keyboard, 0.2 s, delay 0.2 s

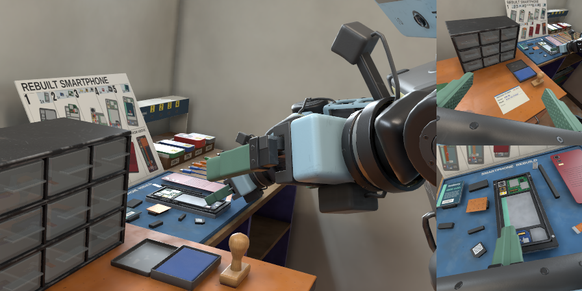R 25 376 1099, -72 63 31, 39 0 92, 0. L 64 131 475, -51 42 75, 85 13 50, 110. Base. Camera 419, 2 22 97, 99 -10 0

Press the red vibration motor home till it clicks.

R> d1 f8 w1
